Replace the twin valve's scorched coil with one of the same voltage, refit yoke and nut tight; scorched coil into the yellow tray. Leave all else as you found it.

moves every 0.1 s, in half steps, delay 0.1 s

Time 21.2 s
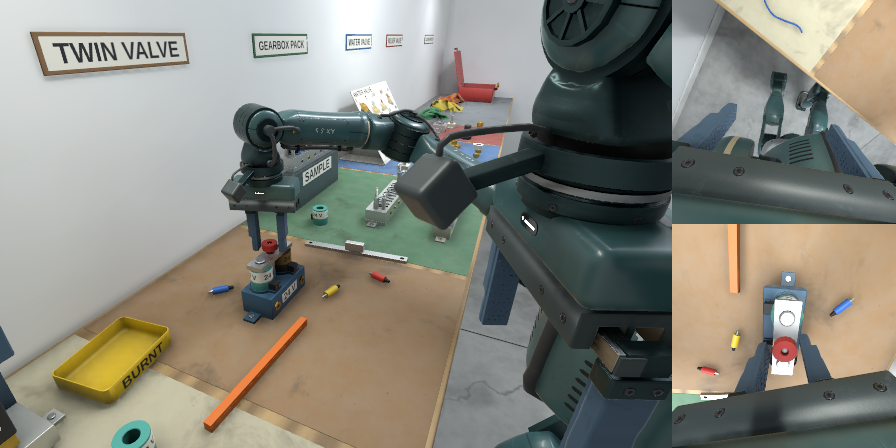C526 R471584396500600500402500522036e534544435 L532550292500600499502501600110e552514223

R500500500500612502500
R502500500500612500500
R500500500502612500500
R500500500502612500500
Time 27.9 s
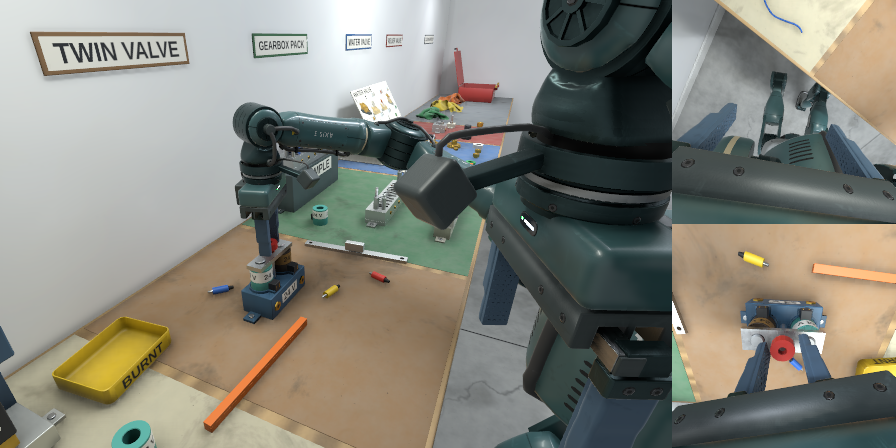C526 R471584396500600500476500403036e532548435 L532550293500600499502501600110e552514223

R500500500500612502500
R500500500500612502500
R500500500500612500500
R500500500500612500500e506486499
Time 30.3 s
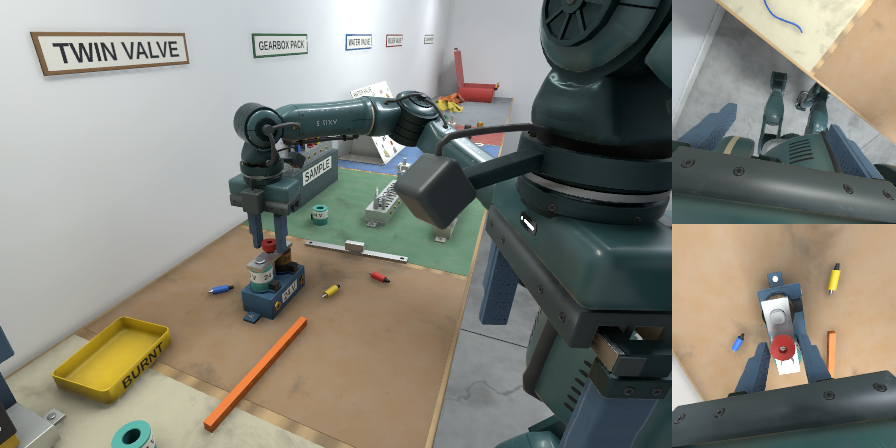C526 R471584396500600500589500453036e537534432 L532550293500600499502501600110e552514223

R500502500500524500500
R502502500
hold
hold
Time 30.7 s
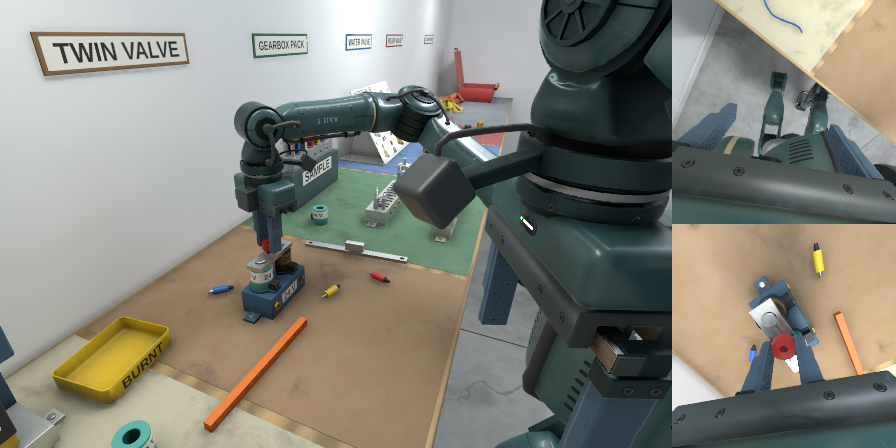C526 R471584396500600500573500431026e537532431 L532550293500600499502501600110e552514223

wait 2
R502502498500452498500
R502502498500406498500
R502502500498386498500
R502502500500384498500
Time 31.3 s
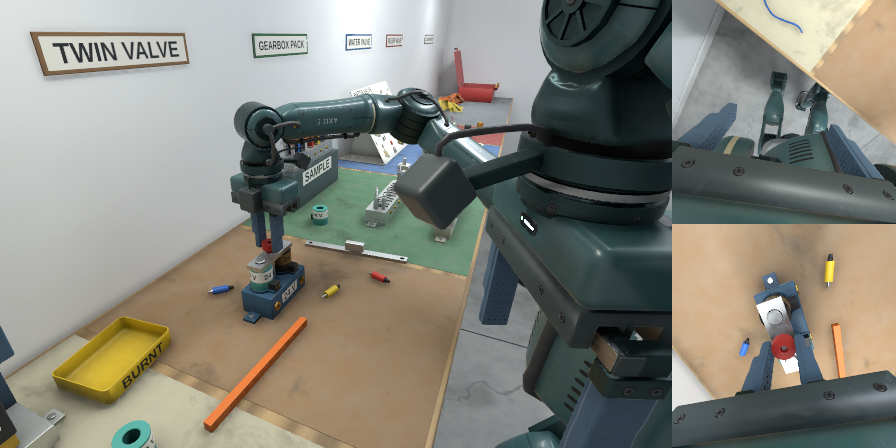C526 R471584396499600500591501458026e537534432 L532550293500600499502501600110e552514223

R502502500500386498500
R500502500500388498500
R500502500500386498500e496508501
R500502500501386496500
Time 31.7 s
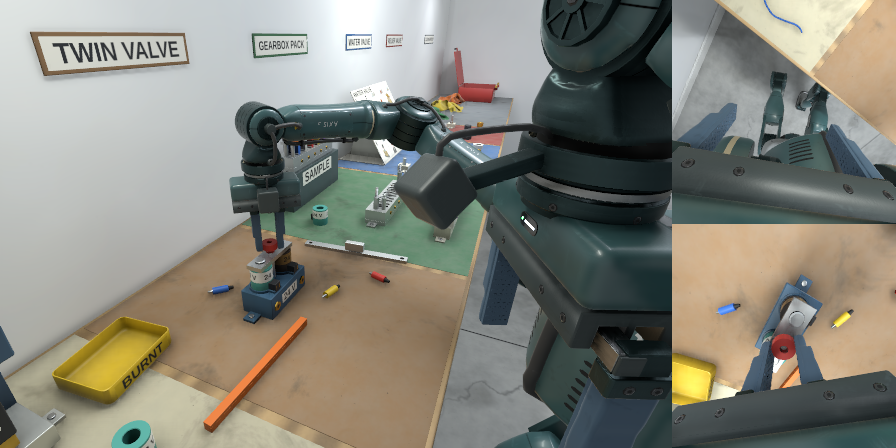C526 R471584396499600500592501539026e536538434 L532550293500600499502501600110e552514223

R500502498501388496500
R500502498500388498500
R500502498500386498500
R498502498500386498500
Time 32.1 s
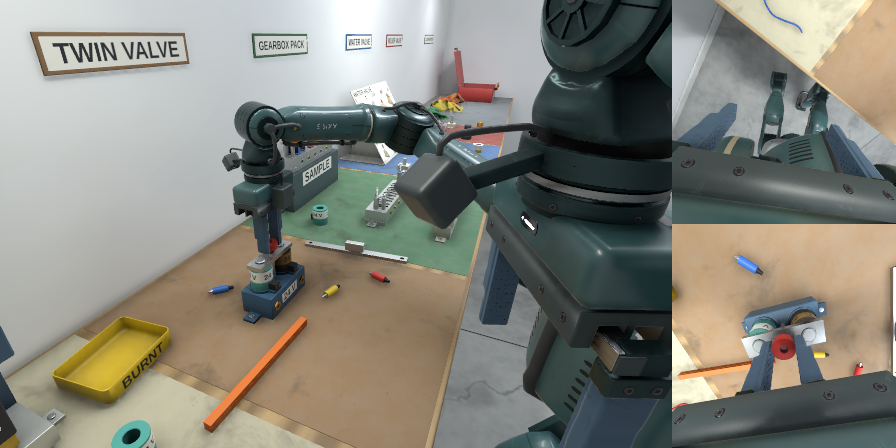C526 R471584396500600500533500594026e535540434 L532550293500600499502501600110e552514223

R498502498500388498500e496506499
R498502498500388500500
R499502496498386500500
R499502496498386498500
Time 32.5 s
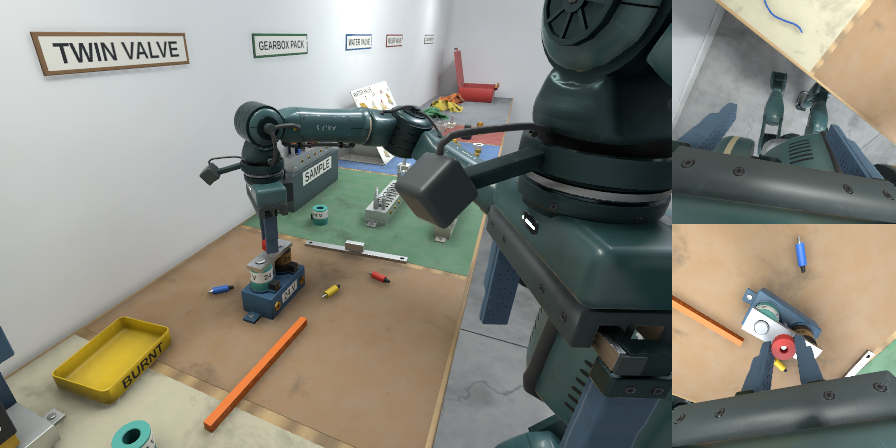C526 R471584397500600500453500588026e534542435 L532550293500600499502501600110e552514223

R499502496498386498500
R499502496498386498500e498506500
R501502496498388498500
R501502494498386498500
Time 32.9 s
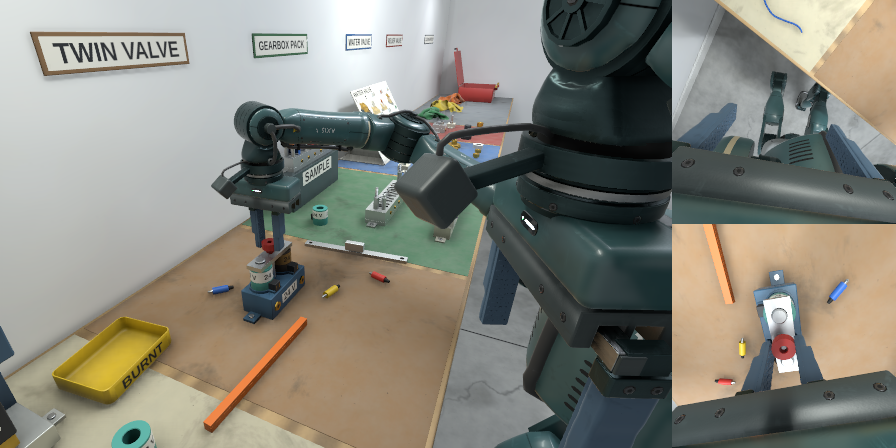C526 R471584397499600500403499525026e534544435 L532550293500600499502501600110e552514223

R501502494498386498500
R501502494499386496500
R501502494499386496500e495504497
R501502494501386496500
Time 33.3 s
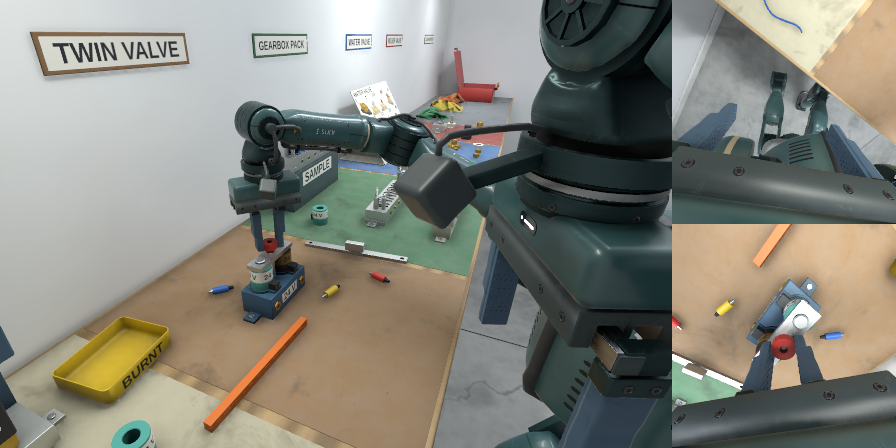C526 R471584397499600500422499437026e533547435 L532550293500600499502501600110e552514223

R503502495500386498500
R503502495500388498500
R503502496501386496500
R503502496501394496500
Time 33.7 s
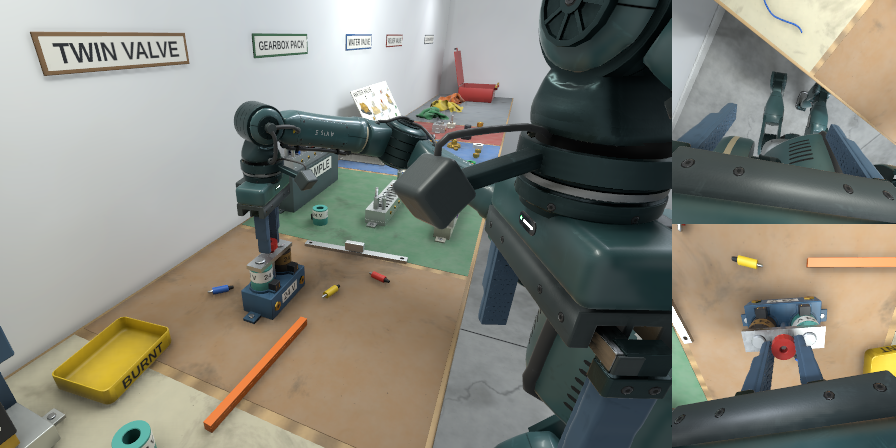C526 R471583397499600500484500401026e533548436 L532550293500600499502501600110e552514223

R503502496500432498500
hold
hold
hold
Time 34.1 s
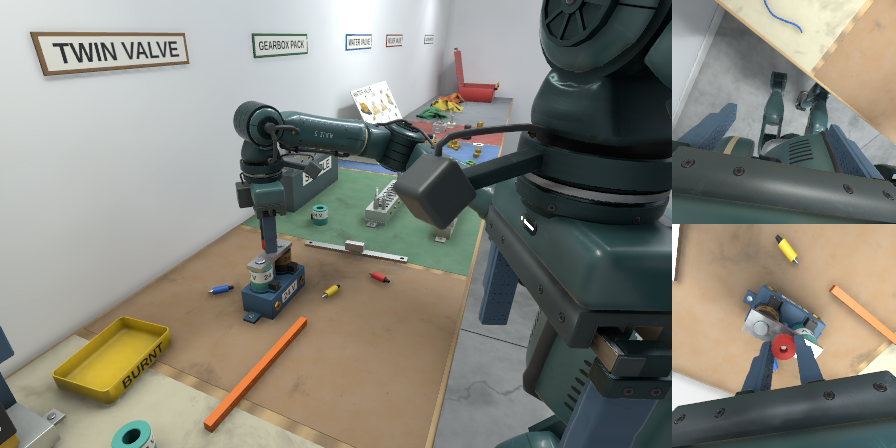C526 R471583397499600500534500406026e532549435 L532550293500600499502501600110e552514223

R500500500500500500500
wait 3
R500500500500500500510
hold
hold
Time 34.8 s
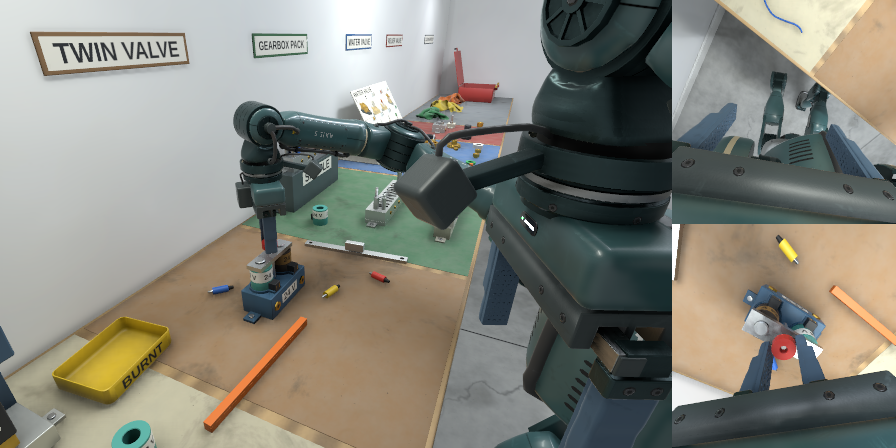C526 R471583397499600500535500406033e532549435 L532550293500600499502501600110e552514223

hold
R500500498500518500500
R502500498500560498500
R503502496500594500500
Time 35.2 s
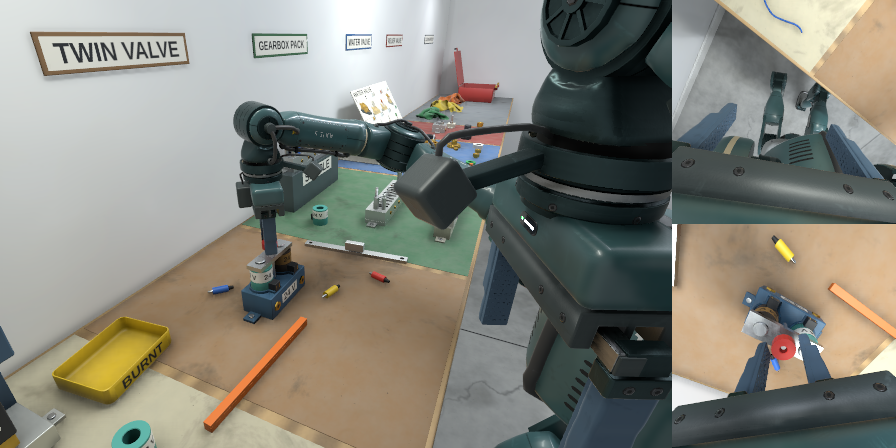C526 R471584396500600500524500403036e532549435 L532550293500600499502501600110e552514223

R500502498500610500500
R500500500500612500500e506490501
R500500500500612500500
R500500500502612500500
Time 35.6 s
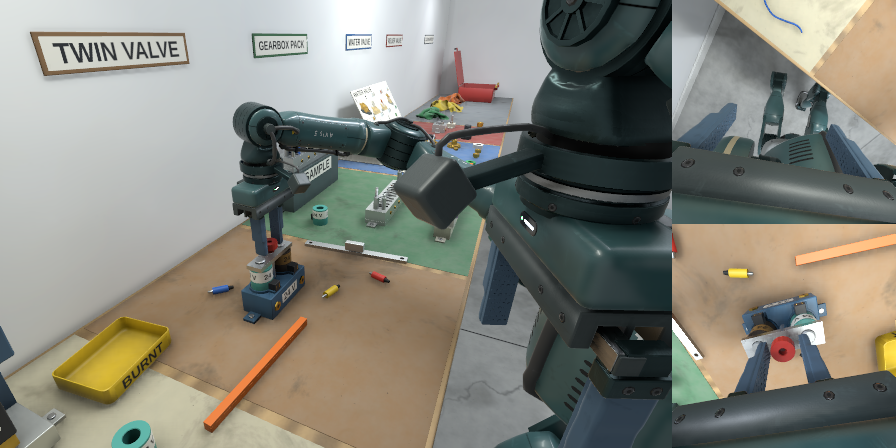C526 R471584396500600500448500415036e532548435 L532550293500600499502501600110e552514223

R500500500502612500500
R500500500500612502500
R500500500500612502500e506488501
R500500502500612500500
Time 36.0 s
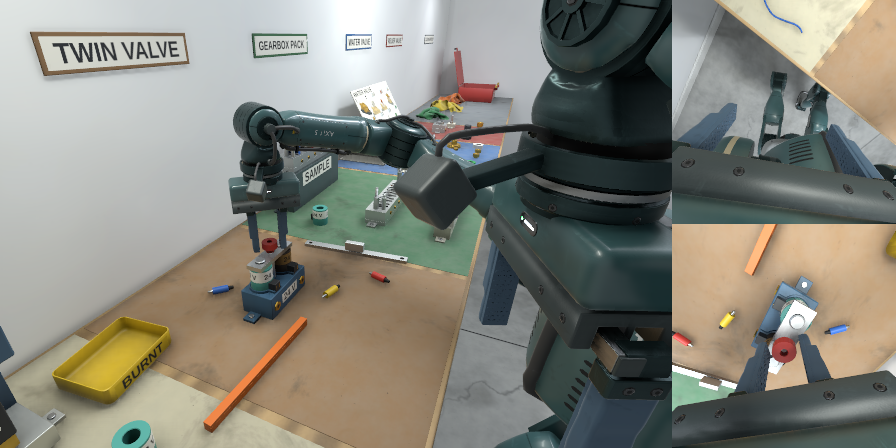C526 R471584396500600500402500480036e533547435 L532550293500600499502501600110e552514223

R500498500500612500500
R500500500502612500500
R500500500502612500500
R500500500500612502500e504488499
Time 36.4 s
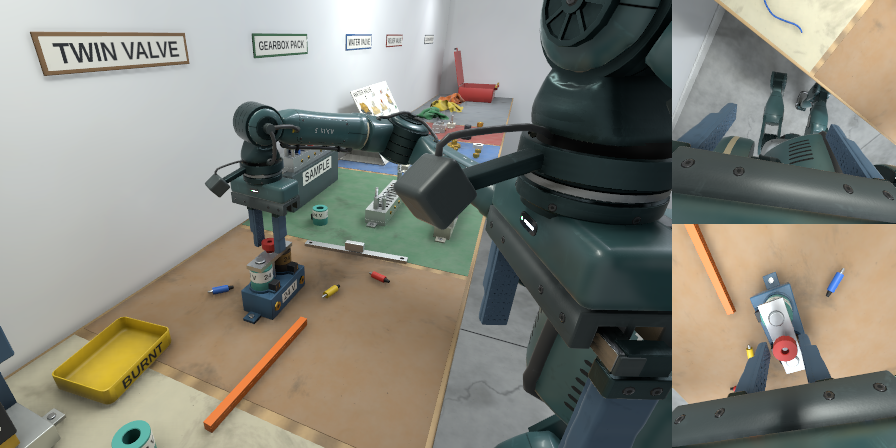C526 R471584396500600500426500567036e533545435 L532550293500600499502501600110e552514223

R500500500500612502500
R500500500502612500500
R500500500502612500500
R500500500500612502500e504486499
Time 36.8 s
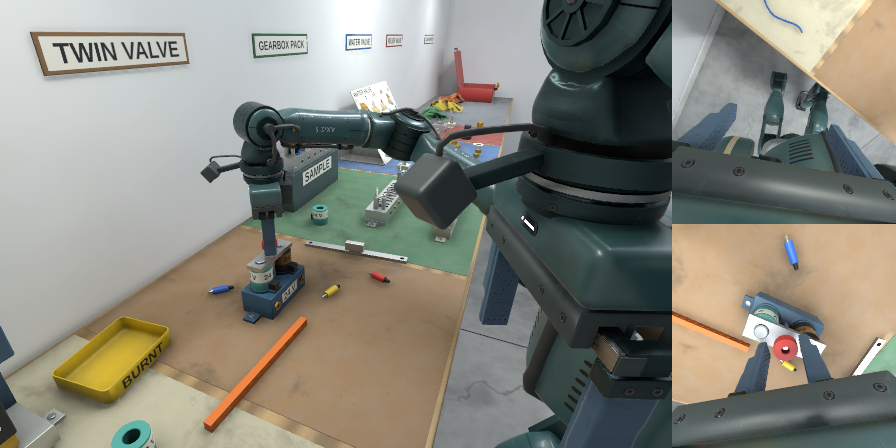C526 R471584396500600500488500599036e534543435 L532550293500600499502501600110e552514223

R500500500500612502500
R500500500500612500500
R500500500500612500500
R500500500502612500500
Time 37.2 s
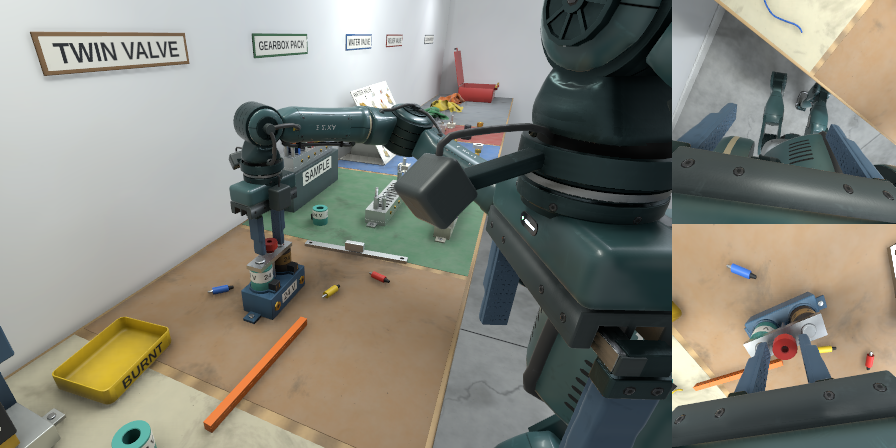C526 R471584396500600500565500576036e535541434 L532550293500600499502501600110e552514223

R500500500502612500500e505484495
R500500500500614500500
R500500500500612502500
R500500502502612502500
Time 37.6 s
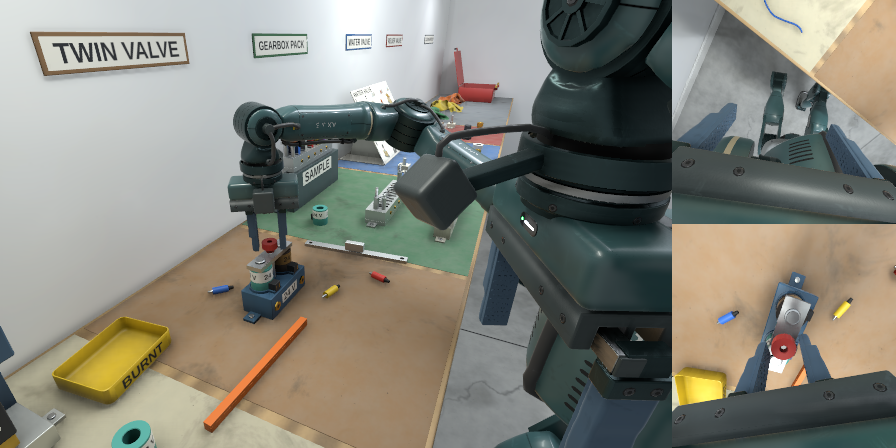C526 R471584396500600500600500504036e535538433 L532550292500600499502501600110e552514223

R500500500500612500500
R500498500500596500481e505486495
R500500500500556500500
R500500500500522500500
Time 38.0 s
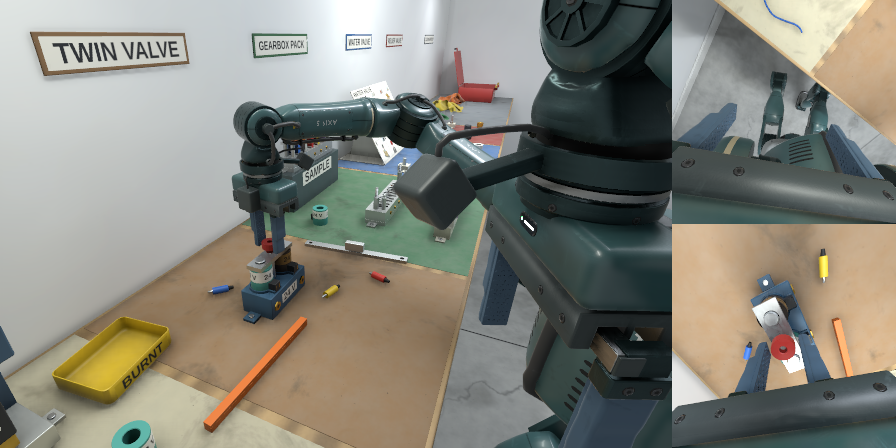C526 R471584396500600500577500436031e536536433 L532550293500600499502501600110e552514223

hold
hold
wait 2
R502498498500456500500
R502498498500412498500
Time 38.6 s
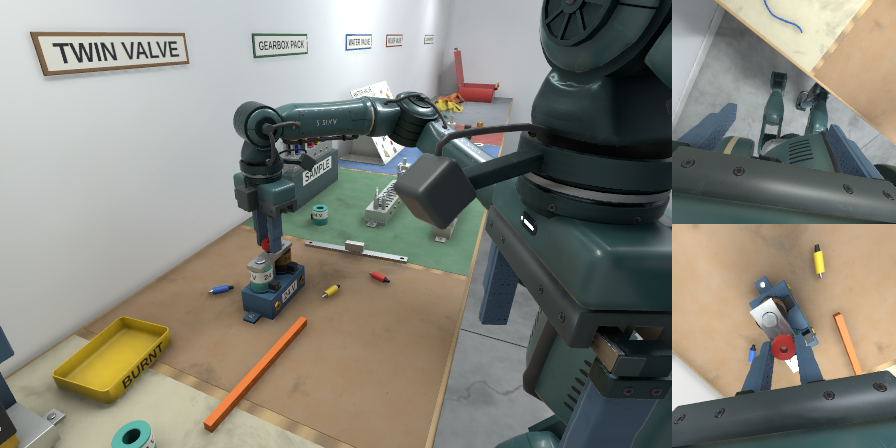C526 R471584396500600500574500433026e536535432 L532550293500600499502501600110e552514223

R502496498498394498500
R502494498498394498500
R500494498498394498500e498506502
R500494498498392498500
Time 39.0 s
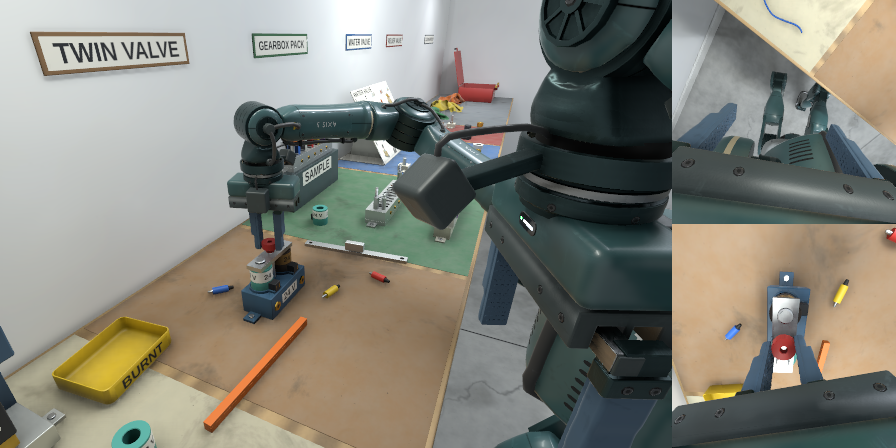C526 R471584396500600500600500495026e536538434 L532550293500600499502501600110e552514223

R500494498500394498500
R500494498500394498500
R500494498500392498500
R500494498500394498500
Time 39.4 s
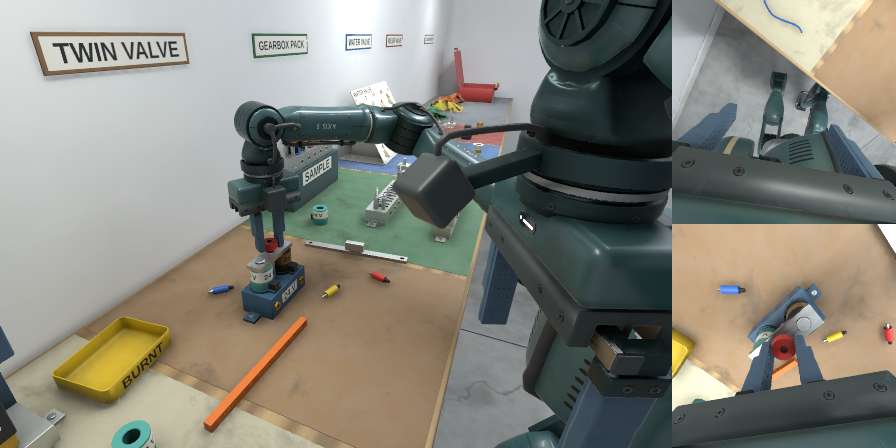C526 R471584396499600500574500567026e535540434 L532550293500600499502501600110e552514223

R500494498500394498500e496504497
R500496498500394498500
R498496498500392498500
R498496498500392498500
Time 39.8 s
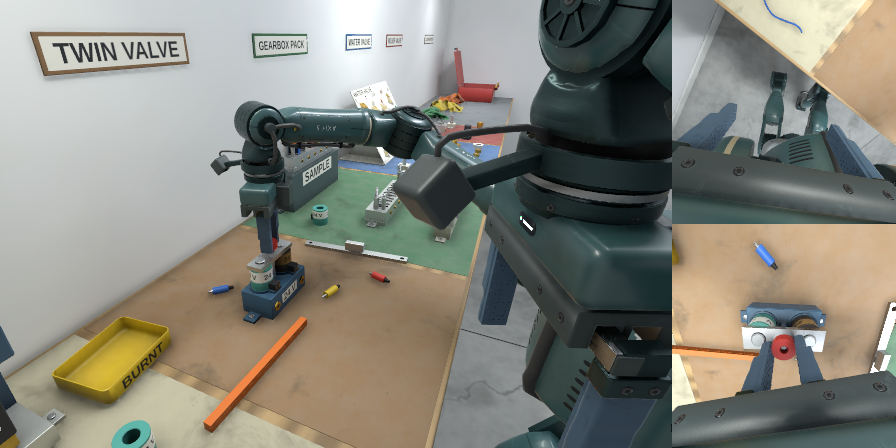C526 R471583397500600500495500600026e534543435 L532550293500600499502501600110e552514223

R499496496498394500500
R499496496498394500500e498502500
R499496496498392498500
R501496496498394498500
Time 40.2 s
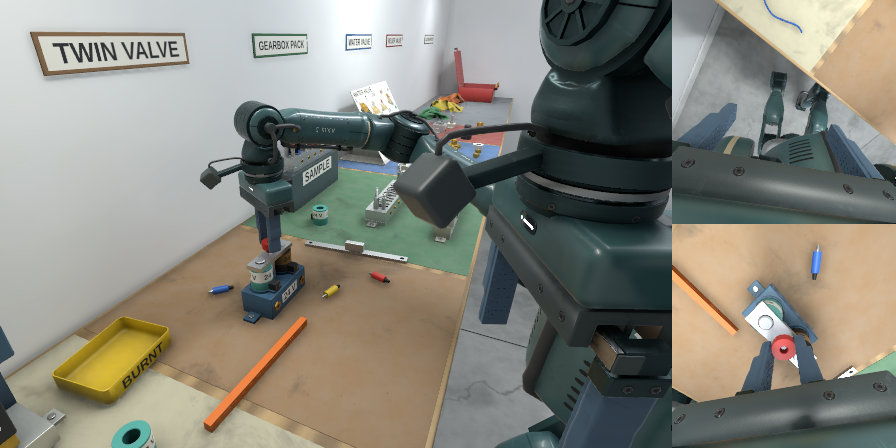C526 R471583397500600500433499574026e534544435 L532550293500600499502501600110e552514223

R501496496498394498500
R501496496498392498500
R501496494498392498500
R501496494498392498500e496502497
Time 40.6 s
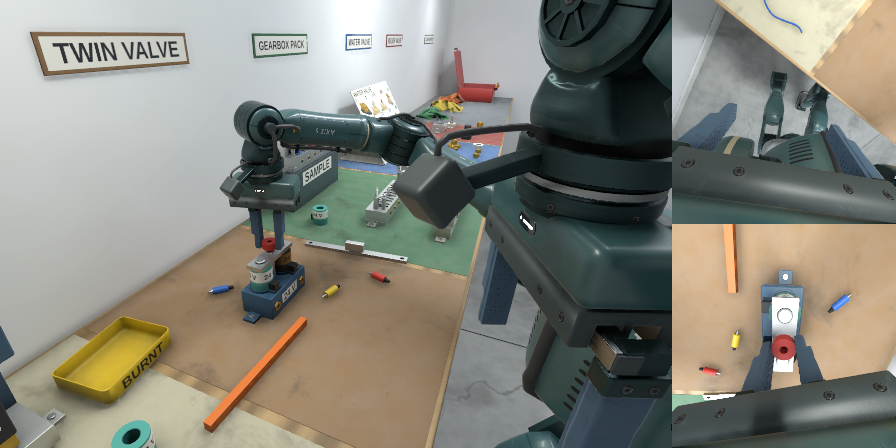C526 R471583397499600501400499505026e533546435 L532550293500600499502501600110e552514223

R501496494498392498500
R501496494498394498500
R501496494499394496500
R501496494501392496500
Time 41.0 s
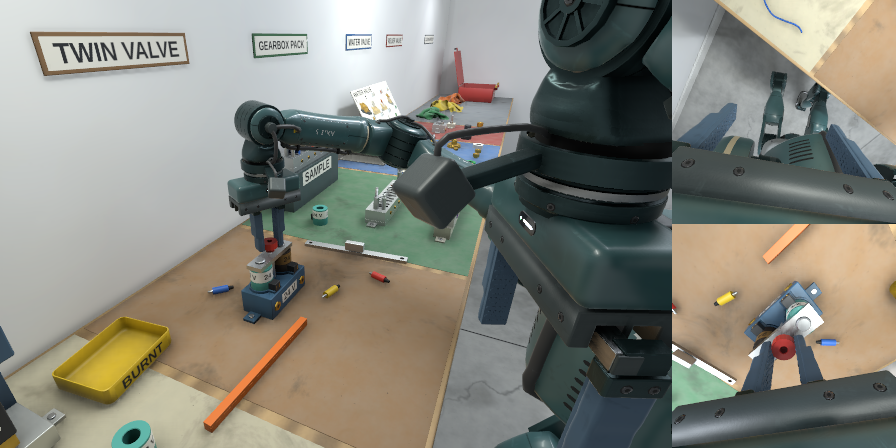C526 R471583397499600500426499433026e533548436 L532550293500600499502501600110e552514223

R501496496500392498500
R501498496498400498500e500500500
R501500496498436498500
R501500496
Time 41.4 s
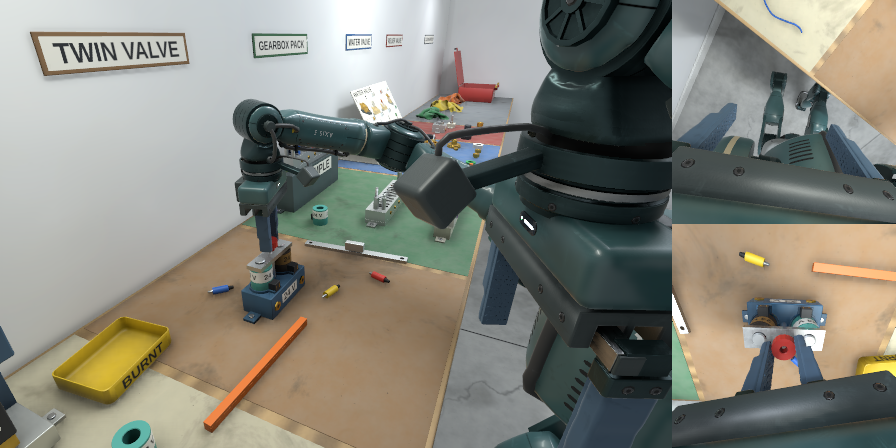C526 R471583397500600500493500400026e532549435 L532550293500600499502501600110e552514223

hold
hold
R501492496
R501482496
